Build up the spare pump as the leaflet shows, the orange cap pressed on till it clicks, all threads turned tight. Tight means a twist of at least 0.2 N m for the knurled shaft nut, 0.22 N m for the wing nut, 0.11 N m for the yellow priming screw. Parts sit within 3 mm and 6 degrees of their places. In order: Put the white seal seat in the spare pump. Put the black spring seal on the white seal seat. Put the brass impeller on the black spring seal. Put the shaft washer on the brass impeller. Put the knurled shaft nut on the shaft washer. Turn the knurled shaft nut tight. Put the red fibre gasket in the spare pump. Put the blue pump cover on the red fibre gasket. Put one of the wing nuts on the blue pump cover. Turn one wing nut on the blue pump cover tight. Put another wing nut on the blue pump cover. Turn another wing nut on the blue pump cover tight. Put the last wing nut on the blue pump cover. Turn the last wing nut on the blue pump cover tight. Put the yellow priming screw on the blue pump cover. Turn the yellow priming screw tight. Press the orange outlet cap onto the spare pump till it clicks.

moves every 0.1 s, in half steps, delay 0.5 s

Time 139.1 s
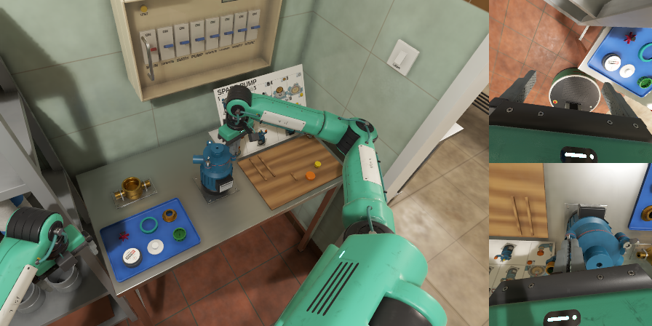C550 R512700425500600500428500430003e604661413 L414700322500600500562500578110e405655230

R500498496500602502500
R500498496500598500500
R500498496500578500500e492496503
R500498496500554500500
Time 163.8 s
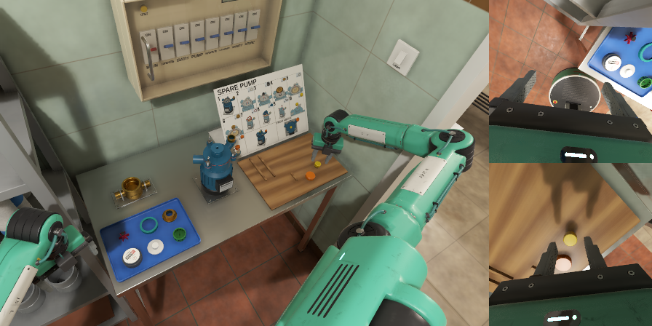C550 R602737452500600500599500484045e654641386 L414700322500600500562500578110e405656230

hold
R502508498
R502520498
R502526496
R500524496
R500516498
hold
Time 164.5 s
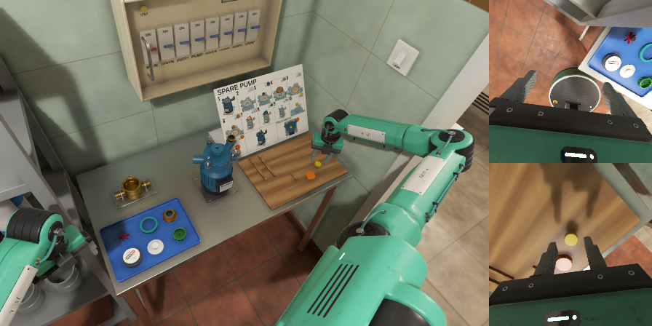C550 R601737452500600500599500484045e654642386 L414700322500600500562500578110e405656230

R502498498
R502498498500500500460
R502498498500500500460
R500498498500500500463
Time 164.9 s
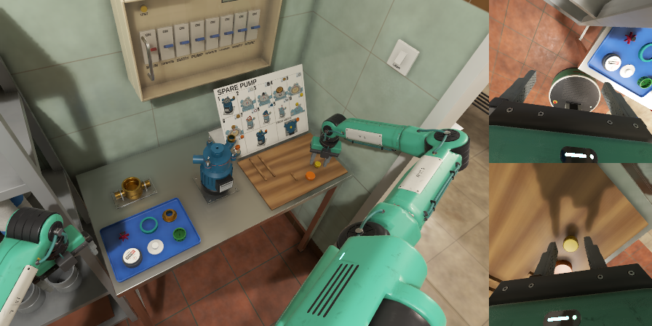C550 R601743452500600500599500484045e653643388 L414700322500600500562500578110e405656230

hold
hold
hold
hold
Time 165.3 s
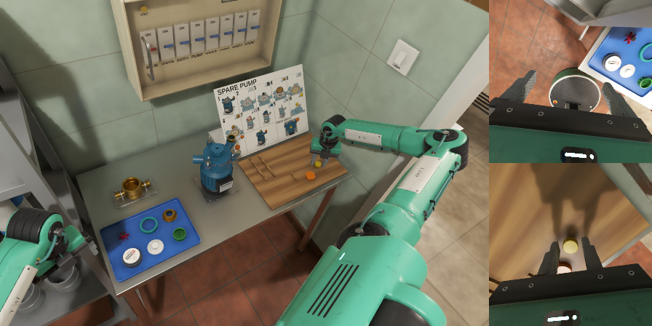C550 R602744452500600500599500484026e652643388 L414700322500600500562500578110e405656230

hold
R495474494
R485450492500498500500
R458438486500492500500
R432440481500486500500
R415444477500482500500
R411446475500480500500
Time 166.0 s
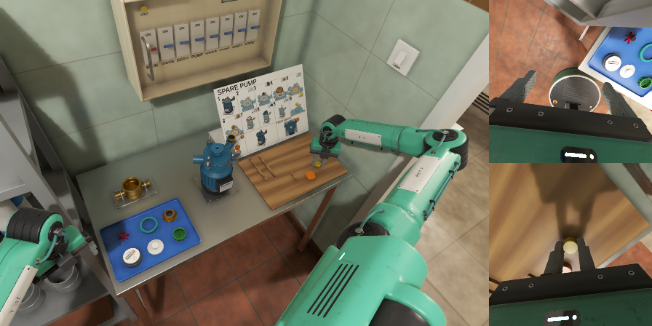C550 R601743452500600500599500484023e652643388 L414700322500600500562500578110e405656230

R409446476500480500500
R409446476500480500500
R409446474500482500500
R409446474500482500500
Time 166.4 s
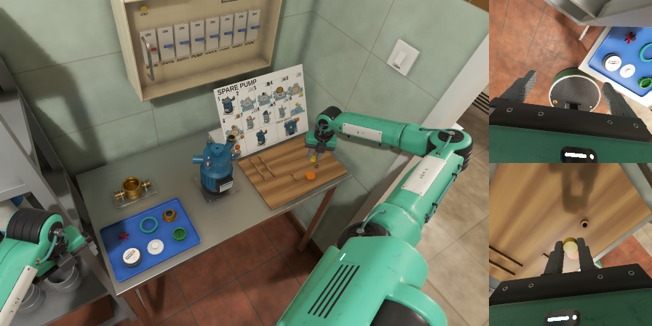C550 R591731450500600500600500491023e653642387 L414700322500600500562500578110e405656230

R409446474500480500500
R409446474500480500500e442530544
R409446476500480500500e436524545
R409446476500480500500
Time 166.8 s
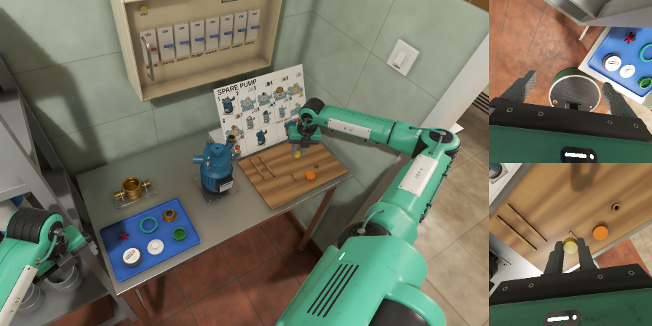C550 R572720445500600500600500506023e649647392 L414700322500600500562500578110e405656230

R409446474500480500500
R409446474500482500500
R407446474500482500500
R409450474500480500500
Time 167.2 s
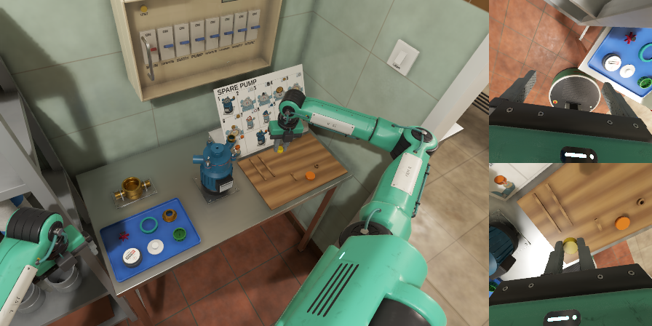C550 R552709439500600500598500520023e639653399 L414700322500600500562500578110e405655230

R407454474500480500500
R402458472500480502500
R400466470500480500500e396494523
R404476472500482500500e405480518
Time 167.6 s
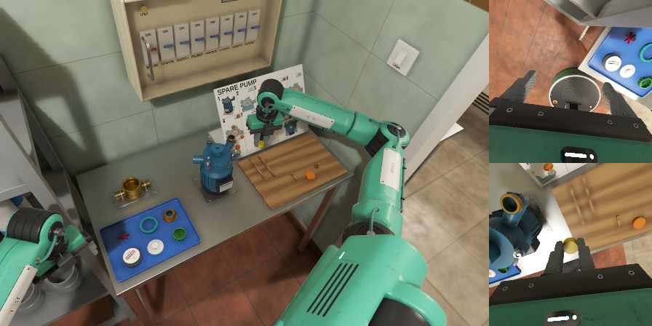C550 R533698434500600500594500534023e624657407 L414700322500600500562500578110e405655230

R423494478500486502500e427488510
R448514485500490502500e452502503
R475518491
R495512494
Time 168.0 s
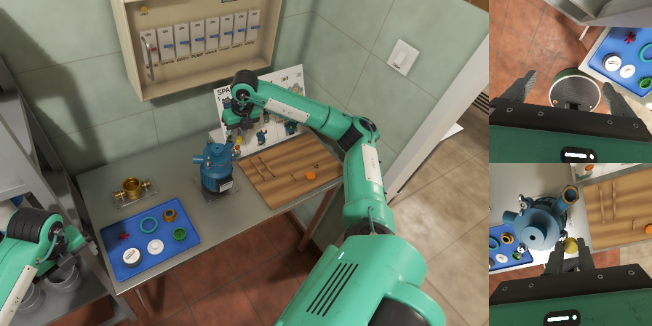C550 R513689429500600500588500547023e604659414 L414700322500600500562500578110e405655230

hold
hold
R500498498
hold
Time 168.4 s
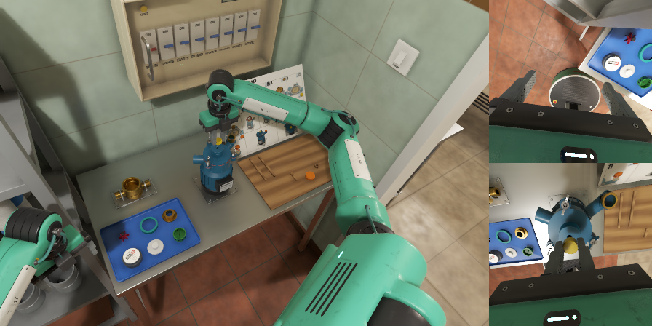C550 R498689425500600500583500556023e589657416 L414700322500600500562500578110e405654230

hold
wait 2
R504498498
hold
hold
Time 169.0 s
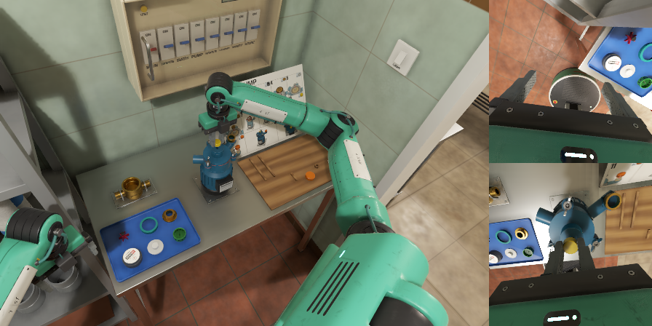C550 R498690425500600500583500556023e588658416 L414700322500600500562500578110e405655230

hold
R502504498
R502512498
R502514498
R500510498
R500508498
R500506496
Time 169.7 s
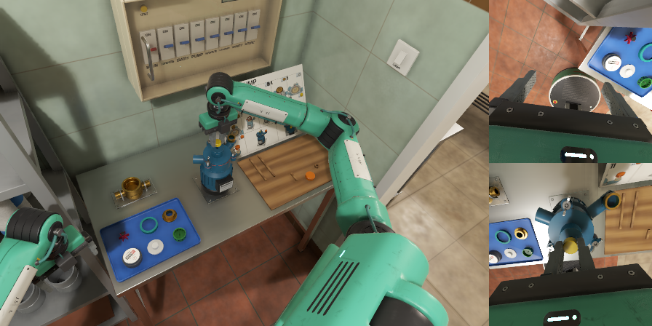C550 R498690425500600500583500556023e589658416 L414700322500600500562500578110e405655230

R502502498502504500500
R502500498502514500500
R502502498500554500500
R502502498500596500500
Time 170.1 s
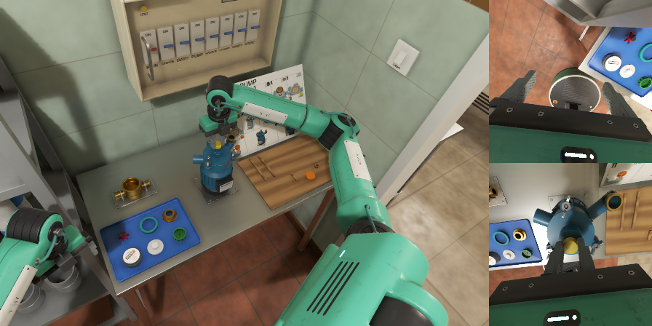C550 R498693425500600500583500556023e589659416 L414700322500600500562500578110e405655230

R500502498500618500500
R500502496498622500500
R500502496498624500500
R500502496500622500500
